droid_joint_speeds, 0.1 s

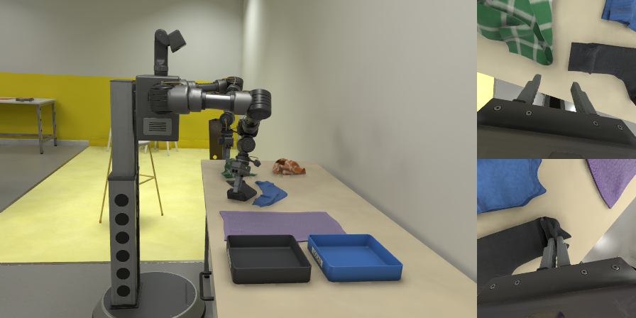R joints 92 9 -123 108 -74 6 42, 392 -174 868, -20 -28 -94, -55 -76 35, 4. L joints 97 21 -111 131 -72 -7 26, 378 153 938, 0 0 -100, 13 -99 0, 60. Torso joints 781. Base. Camera 139 -1819 1385, 15 96 -22, 99 -14 5

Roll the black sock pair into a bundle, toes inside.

[0.06, -0.55, -0.30, -0.71, -0.08, 0.72, -0.30, 0.94, 0.03, 0.00, 0.01, 0.01, 0.00, 0.03, 0.01, 0.46, -0.013, 0.000, 0.000, 0.00]
